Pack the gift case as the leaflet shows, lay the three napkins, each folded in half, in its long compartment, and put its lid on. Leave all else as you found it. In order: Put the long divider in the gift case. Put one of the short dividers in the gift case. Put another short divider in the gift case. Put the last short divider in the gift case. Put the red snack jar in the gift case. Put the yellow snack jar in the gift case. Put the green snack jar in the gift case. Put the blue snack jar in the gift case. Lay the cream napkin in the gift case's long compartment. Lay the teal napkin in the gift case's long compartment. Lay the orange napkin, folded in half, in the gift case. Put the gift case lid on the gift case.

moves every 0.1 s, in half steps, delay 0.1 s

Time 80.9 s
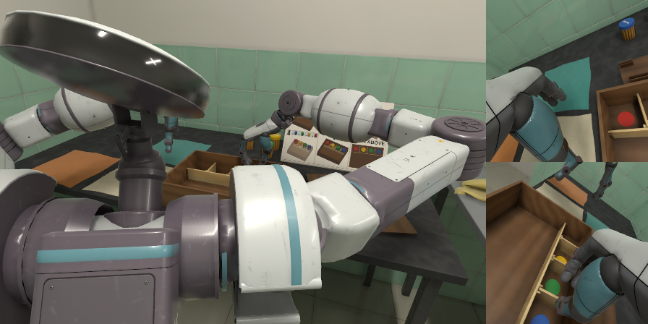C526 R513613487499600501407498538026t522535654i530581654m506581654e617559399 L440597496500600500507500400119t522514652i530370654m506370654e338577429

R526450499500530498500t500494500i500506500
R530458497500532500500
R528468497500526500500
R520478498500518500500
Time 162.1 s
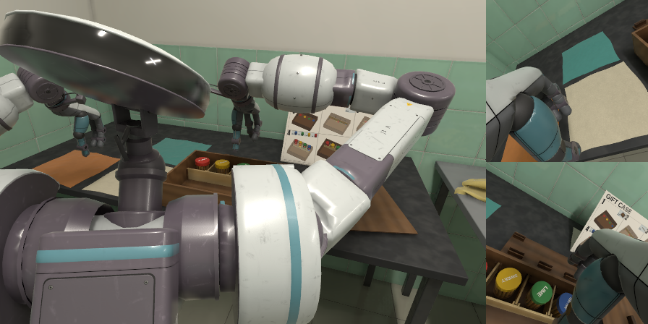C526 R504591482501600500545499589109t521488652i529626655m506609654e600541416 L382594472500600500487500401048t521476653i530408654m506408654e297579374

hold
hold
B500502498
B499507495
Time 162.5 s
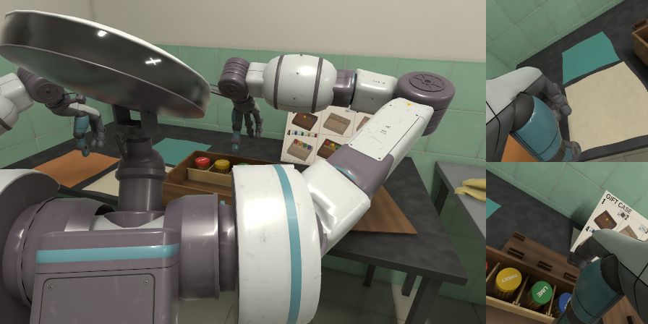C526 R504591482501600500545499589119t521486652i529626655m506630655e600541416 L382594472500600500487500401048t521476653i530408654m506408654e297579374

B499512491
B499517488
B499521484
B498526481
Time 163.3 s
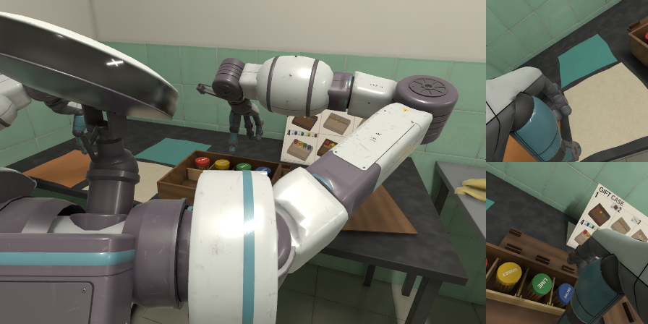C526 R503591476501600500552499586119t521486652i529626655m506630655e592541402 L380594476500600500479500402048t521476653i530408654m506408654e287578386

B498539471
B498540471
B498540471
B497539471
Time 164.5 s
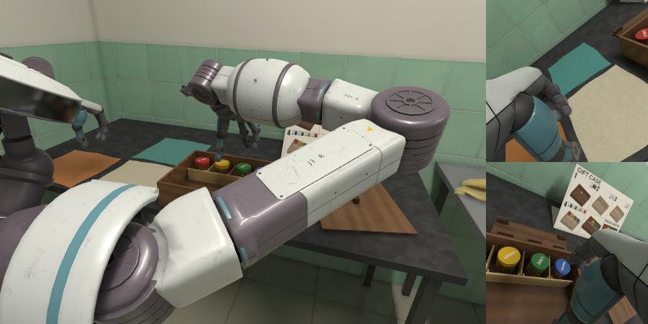C526 R496591461501600500569499572119t521486652i529626655m506630655e567541369 L376594488500600500458500409048t521476653i530408654m506408654e266579420

B500510493
hold
hold
hold
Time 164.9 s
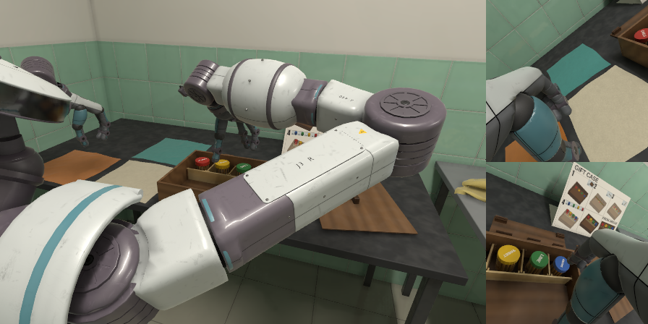C526 R495591460501600500571499570119t521486652i529626655m506630655e564541366 L376594490500600500456500410048t521476653i530408654m506408654e264579424

hold
hold
hold
hold
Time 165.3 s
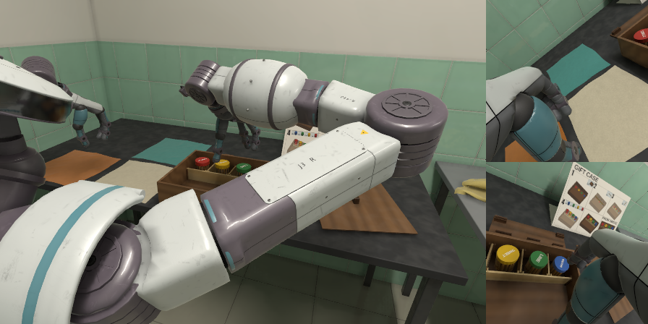C526 R495591460501600500571499570119t521486652i529626655m506630655e564541366 L376594489500600500456500410048t521476653i530408654m506408654e264579424

hold
R492500503500498500500t500505502i500501500m500499500 L500500502
R479502508500496500500t500509502i500498500m500496500 L501502504
R460502515500490500500t500511501i500494500m500492500 L501506508500498500500
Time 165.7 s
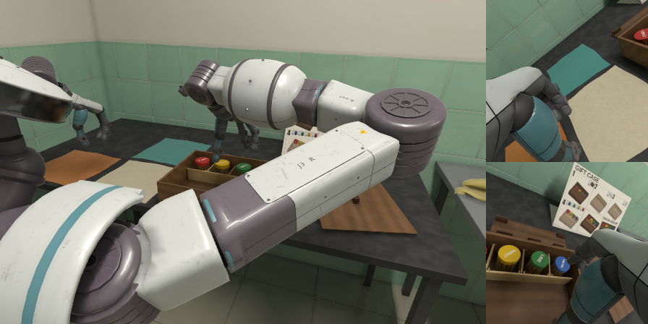C526 R494591460501600500570499571119t521489653i529626655m506630655e564540367 L376594490500600500456500410048t521476653i530408654m506408654e264579424

R445504522500486500500t500511500i500491500m500490500 L502508510
R428504527500482500500i500491500m500490500e468484550 L502510514502498500500
R418506531502482500500i500491499m500490500e464484557 L501510516502498500500
R412504532502480500500t500502499i501490500m500489500e458482560 L501512516502496498500
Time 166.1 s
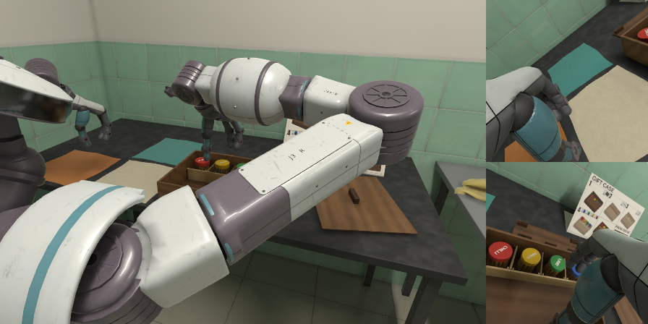C526 R482592465501600500563499578093t521502654i529614655m506617654e560539375 L377596492500600501457501410048t521476653i530408654m506408654e265579425

R414506532502480500500t500506500i501490500m500489500e460488558 L503510516
R414506532500480502500t500509500i500490500m500489500e458494558 L503512516500498500500
R416508531500480502500t500510500i500490500m500489500e457496556 L503512516500498500500
R421510535502480502500t500510500i500490500m500489500e459498552 L503514518
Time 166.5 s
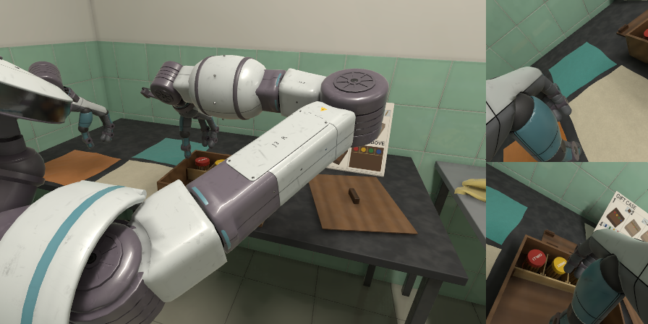C526 R464593471501600501551499586073t521509654i530601655m506603655e551536387 L377598495500600501459501409048t521476653i530408654m506408654e265580426

R425514534502480500500t500510500i500495500m500495500e458498550 L503518518502498500500
R429520533502482500500t500510500i500496500m500495500 L504522520
R433522536502484502500t500500499i500497500m500498500 L506522519
R435526536502484502500t501504499i500493499m500495499 L506524521502500500500
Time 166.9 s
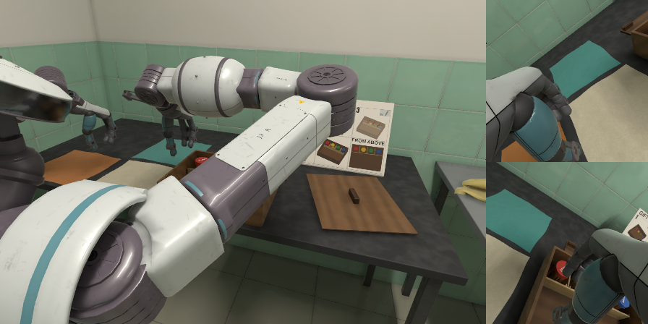C526 R449596478501600502539498592052t521521654i530593655m506594655e542536398 L378601499501600502460502408048t521476653i530408654m506408654e266581427

R437526536502484500500t500501500i500499500m500499500e459510544 L506524521
R439526535502484500500t500502500i500499500m500499500e460508540 L504526522
R443526535502486502500t500508500i500497500m500498500e464514537 L502526520
R452532527500488502500t500502500i500502500m500501500e471518532 L503528518
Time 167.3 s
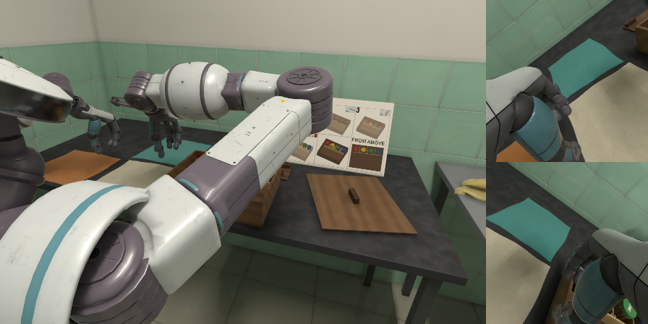C526 R436602486501600502529497596048t521522653i530590655m506592654e533538408 L379607504501600502460502408048t521476653i530408654m506408654e268584429

R463536523502490502500m500501500 L504530513
R479544516 L504536509502500500500
R488550510 L501538508
R494552509500500500500e492522514 L503538508
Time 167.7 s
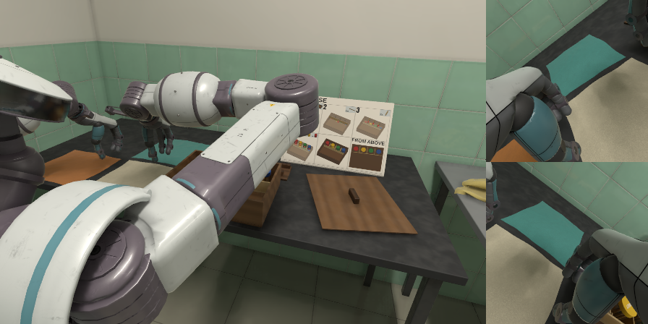C526 R429610490501600503524497597048t521524653i530592655m506592654e528542414 L380613506501600503460503408048t521476653i530408654m506408654e268586429

R493552507 L503538508
R493546507 L501534506
R495540505 L501530504
R499528504 L501522504
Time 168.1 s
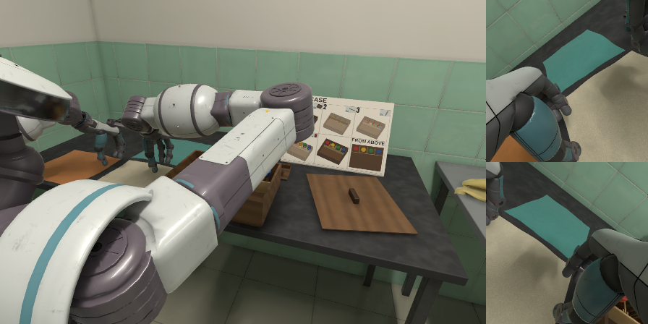C526 R428620492501600503523497597048t521524653i530592655m506592654e526547417 L380621508501600503460503408048t521476653i530408654m506408654e268588428

R498518502 L502512502
L502506500
R500502500
L500500500
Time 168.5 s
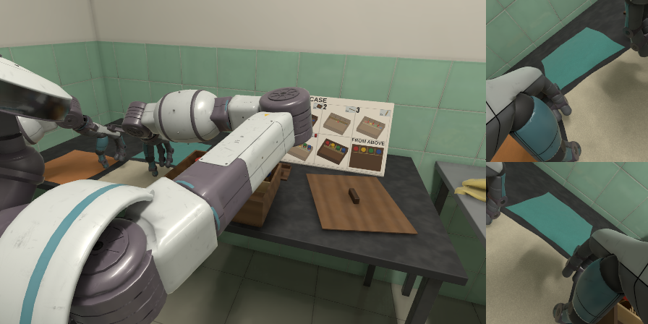C526 R428623492501600503523497597048t521524653i530592655m506592654e526550418 L380623508501600503460503408048t521476653i530408654m506408654e268590428

hold
R500502500 L500500500
R500506500 L500506500
R500514498 L500512500
R500522498e498504502 L500520500
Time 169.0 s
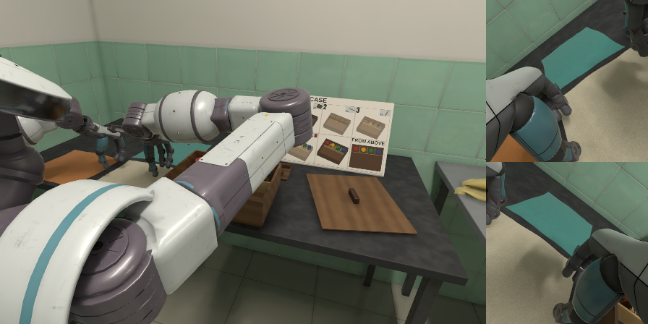C526 R428624492501600503523497597048t521524653i530592655m506592654e526550418 L380624508501600503460503408048t521476653i530408654m506408654e268590428

R498528498502500500500 L500524500
R498530498 L500528498
R497530496 L500526498e497500496
R500524498 L502522500
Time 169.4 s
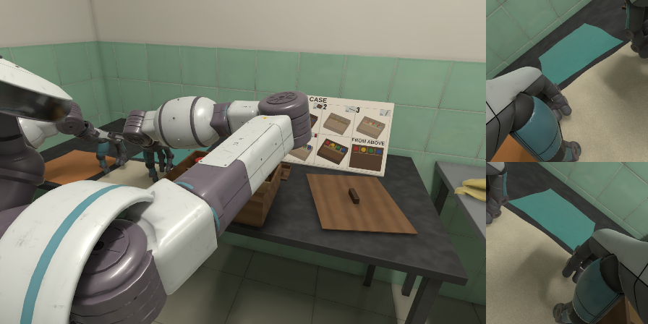C526 R427630492501600504523496597048t521524653i530592655m506592654e526553418 L380629508501600503460503408048t521476653i530408654m506408654e268592428

R500518500 L500514500
R500514500 L500512500
R498510500 L500510500
R498508500 L500510500
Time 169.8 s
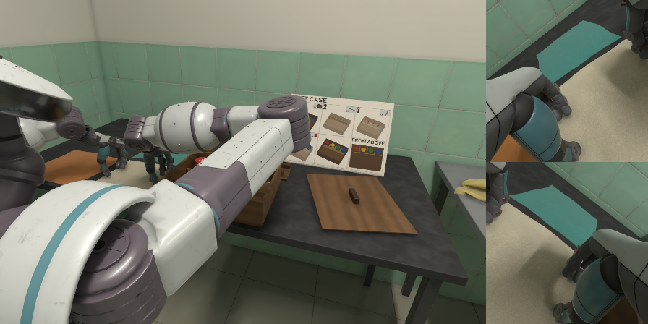C526 R427633491501600504524496597048t521524653i530592655m506592654e525555419 L381632508501600503460503408048t521476653i530408654m506408654e268592427

R500508500 L500510500
R500508500 L500508500
L500506500
hold
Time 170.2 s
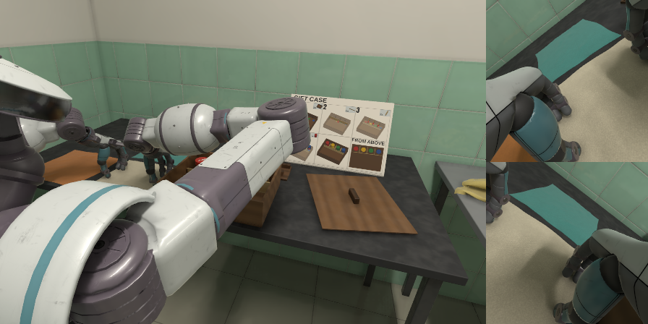C526 R427634491501600504524496597048t521524653i530592655m506592654e525556419 L381633508501600503460503408048t521476653i530408654m506408654e268592427

hold
Rt500499500 Lt500501501
Rt500501500i500498500m500499500 L500504500t500499500i500501500m500502500
Rt500505500i500495500m500495500 Lt500495500i500505500m500505500
Rt500508500i500492500m500492500 Lt500492500i500508500m500508500
Rt500511500m500490500 Lt500489500i500510500m500505500
Rt500504500i500495500m500495500 Lt500494500i500504500m500505500
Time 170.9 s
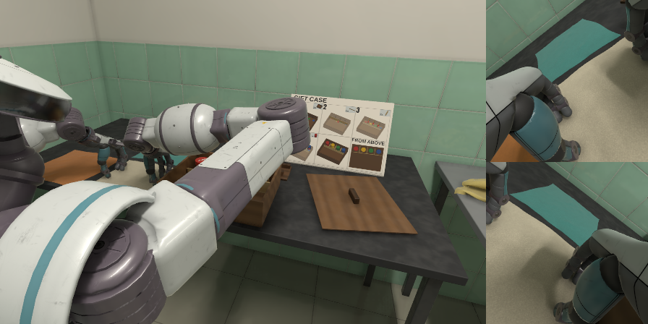C526 R427634491501600503523497597040t521527653i530587655m506588654e525556419 L380633508501600503460503408041t521474653i530413654m506413654e268592427

Rt500504500i500495500m500496500 Lt500495500i500504500m500504500
Rt500504500 Lt500494500
Rt500505500i500498500 Lt501489498i500506499m500502499
Rt501509498i500495499m500497499 Lt502476494i500513497m500506498
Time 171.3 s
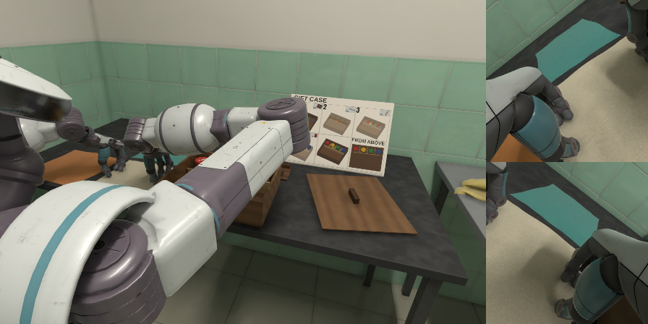C526 R427634491501600503523497597030t521531654i530581655m506581654e525556419 L380633507501600503460503408031t521470654i530419655m506419654e268592427

Rt501518495i500489497m500494498 Lt503472491i500517495m500509497
Rt500502500i500501500m500501500 L500502502t500505501i500495501m500499501
Rm500503501
Rt499492503
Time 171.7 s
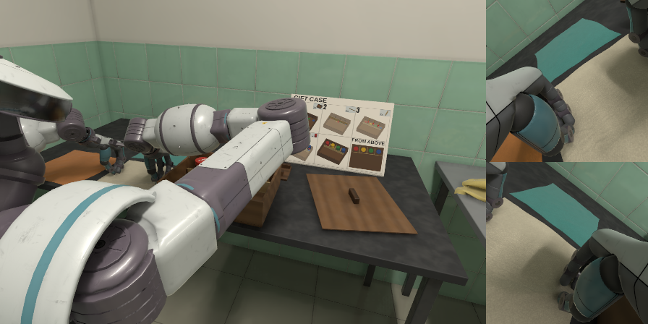C526 R427635492501600503524497597012t522543651i530574653m506577653e525557419 L381634508501600503460503408002t523449649i530430652m506425652e268593427

Rt499493502 Lt499508502
Rt500500501i500497500m500497500 Lt499499501i500503500m500503500
Rt500504500i500496500m500495500 Lt499497501m500505500
Rt500505500i500496500 Li500504500
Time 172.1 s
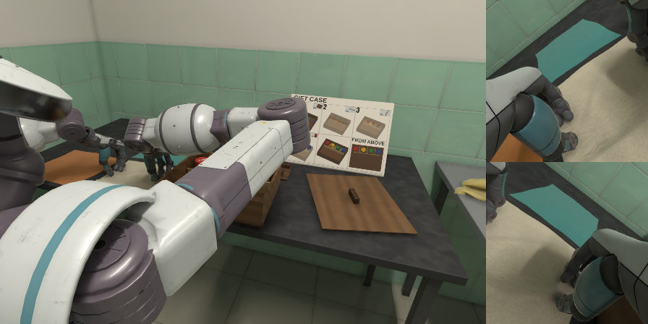C526 R427634492501600504524496597021t521538653i530579654m506580654e525556419 L381633508501600503460503408021t522461653i530421654m506421654e268592427

Rt500505500i500496500m500495500 Lt500496500i500504500m500505500
Rt500505500i500496500m500495500 Lt500495500i500504500m500505500
Rt500506499i500495500m500495500 Lt500495500i500504500m500505500
Rt500507499i500495500m500495500 Lt500494499i500504500m500505500
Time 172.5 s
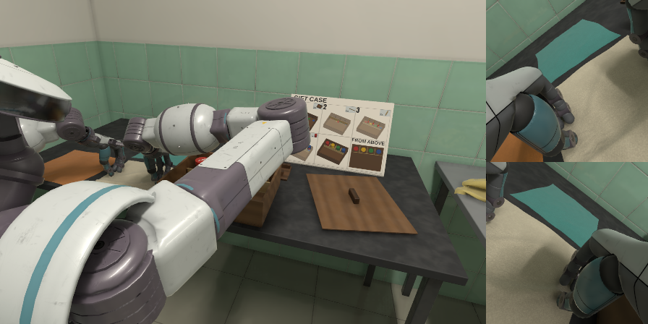C526 R427634491501600504523496597012t521541654i530574654m506573654e525556419 L380633508501600503460503408012t522459654i530427654m506428654e268592427

Rt500506499i500495500m500495500 Lt500492499i500504500m500505500
Rt500505500i500495500m500495500 Li500504500m500505500
Rt500505500i500495500m500495500 Lt500494500i500504500m500505500
Rt500506500i500495500m500495500 Lt500494500i500505500m500505500
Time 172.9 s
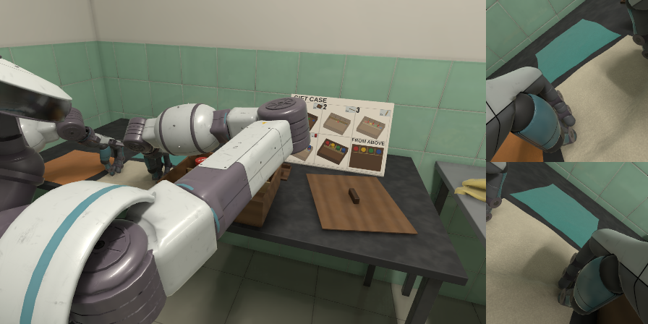C526 R427634491501600504523496597000t521547654i530568655m506567655e525556419 L380633508501600503460503408000t522453654i530431654m506434655e268592427

Rt500507499i500494499m500495500 Lt500494500i500505500m500504500
Rt500505498i500498499m500499499 Lt500492499i500505500
Rt501519494i499489496m500495497 Lt500492498i500503499m500502499
Rt503532487i498480492m501491495 Lt501480493i500511495m500506497
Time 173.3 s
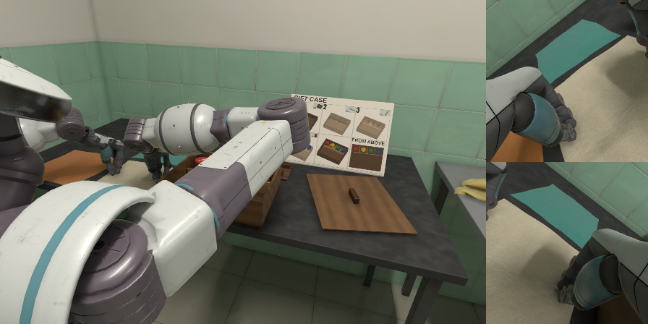C526 R427634491501600504523496597000t521548654i530565655m506563655e525556419 L380633508501600503460503408000t522451655i530435655m506439655e268592427

Rt505540481i498474488m501488494 Lt503467486i499520491m501510495
R502504502i499474487 Lt505462482i498525489m501512494
Rt506540481i499474487m501489494 Lt505462482i499525488m501511494
Rt505540481
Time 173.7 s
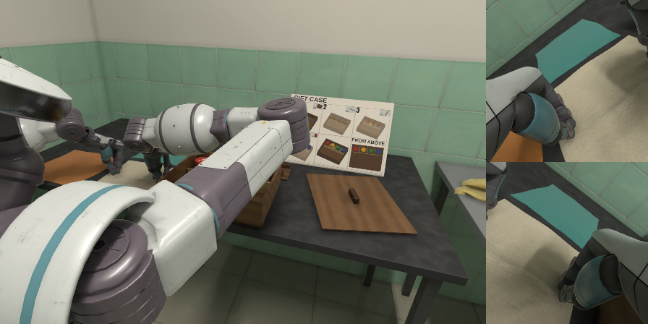C526 R427634491501600504523496597000t521550654i530564655m505560653e525556419 L380633508501600503460503408000t521447654i529436655m506441654e268592427

Lt506462481i498525488
hold
Li498525488m500510494
Lt505462481
hold
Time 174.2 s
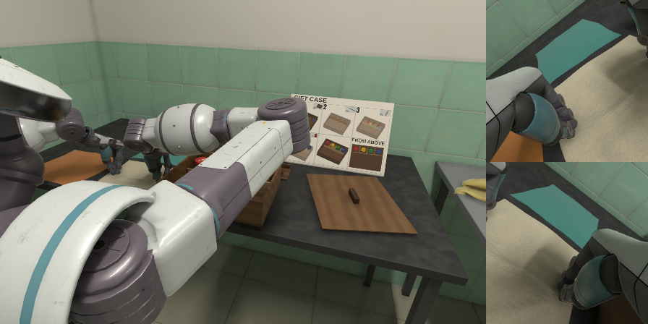C526 R427634491501600504523496597000t521551654i531563655m505559653e525556419 L380633508501600503460503408000t521447654i531437655m507442654e268592427

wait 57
L500502502
L500498502
Rt505539481i497475488 L500494502t505463481i498524488m501509494
Rt503524489i498487493m501501498 L500494502t503478489i499509495m500499498
Rt501496498i500510500m500519502 L500496500t501507498i500490499m499477504
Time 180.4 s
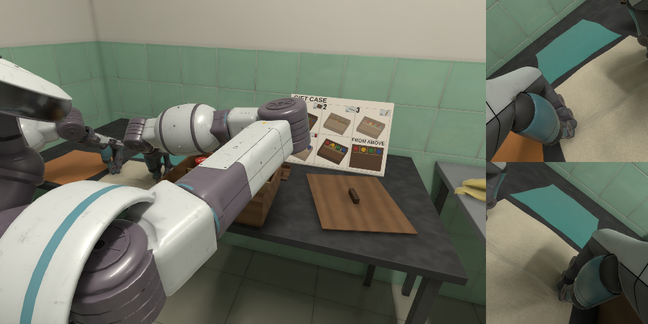C526 R427634491500600504523496597000t522551654i531563655m505559653e525556419 L380633508501600503460503408000t521447653i530437655m506442653e268592427

Rt500479500i500527500m499531502 Lt500528500i501474500m499466504
Rt501469500i500523500m501526501 Lt500529501m499475502
Rt500472501i499520499m502517500 Lt500523501i500482500m501486498
Rt500479500i499508500m502510500 Lt500509501i499494500m501496498
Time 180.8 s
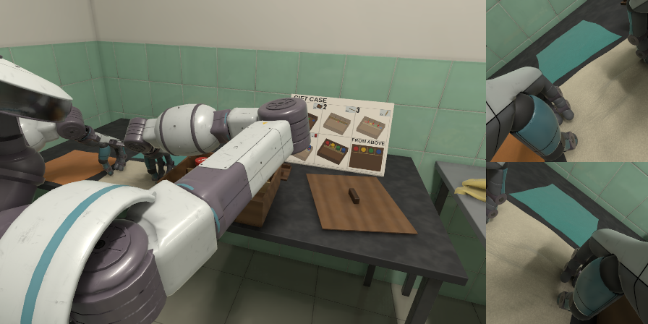C526 R427634492501600504524496597028t522537653i530585655m504585654e526556419 L381632508501600503460503408034t521467653i531414655m505412657e268592427

Rt500486500m501507500 Lt500503500i499498500
hold
Ri500499500m500501500
Rt500505500i500496499
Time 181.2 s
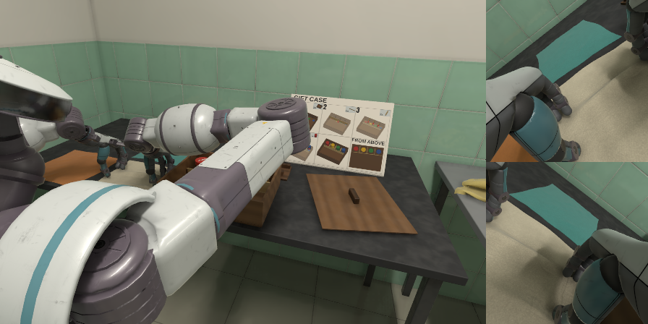C526 R427634492501600504524496597054t522520652i529593655m507596654e525556419 L380632508501600503460503408048t521476653i530408655m506408655e268592427

Rt501518498i500490498m499495499
Rt502530495i500484496m500491498
Rt502531493i500483496m500490498
Rt501516496i500490498
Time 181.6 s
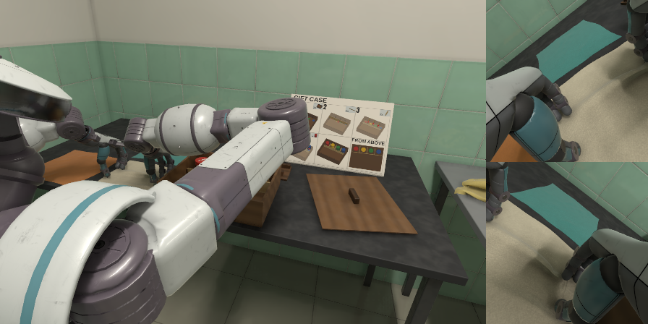C526 R427635491501600504524496597030t523536651i529582653m506591653e525557419 L380632508501600503460503408048t521476653i530408655m506408655e268592427

R500496500t498477505i500516503m500505502 L500502500
R500494500
R500494500 L500504500
Ri500504501
